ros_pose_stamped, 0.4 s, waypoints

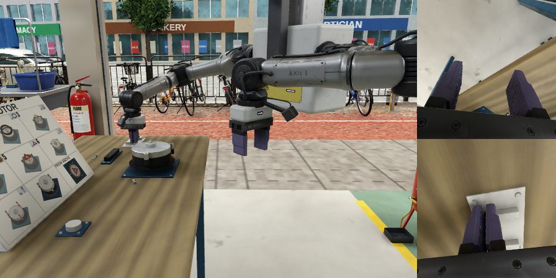R 454 -475 29, 0 0 -100, 81 -58 0, 4. L 406 235 169, 0 0 -100, 100 9 0, 60. Base. Camera 886 799 399, -52 -81 -27, -84 54 -1
right_pose: {position: {x: 0.4538, y: -0.4754, z: 0.0287}, orientation: {x: -0.889, y: -0.458, z: -0.001, w: 0.001}}
right_gripper: {position: 0.0044}
left_pose: {position: {x: 0.4065, y: 0.2346, z: 0.1692}, orientation: {x: -0.674, y: -0.738, z: 0.000, w: 0.001}}
left_gripper: {position: 0.0596}
base: {forward: 0.0000, left: 0.0000, turn_left: 0.000}

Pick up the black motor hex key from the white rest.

right_pose: {position: {x: 0.4454, y: -0.4588, z: 0.0533}, orientation: {x: -0.822, y: -0.570, z: -0.001, w: 0.001}}
right_gripper: {position: 0.0000}
